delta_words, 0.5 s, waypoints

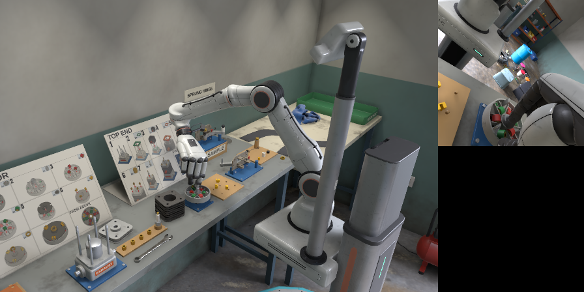R -65 798 1320, -8 98 -20, 56 -13 -82, 7, tips 21 46 177, 22 87 178, 10 61 95, -14 59 85, -31 57 77. Base. Camera 875, 2 43 90, 100 -5 0

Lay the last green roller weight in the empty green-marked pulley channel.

R left 14 up 9 near 1 tipaway 10 ccw 4 tipright 3 open 1t500499500i500500500m499500505r500500505l501498505 B500500500
